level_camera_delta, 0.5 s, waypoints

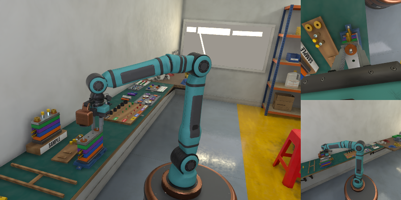R -228 510 1028, 0 100 0, 95 0 -30, 31. Base. Camera 1442, 2 32 95, 100 -6 0

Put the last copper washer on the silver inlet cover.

R500501500500500500515 B500500500
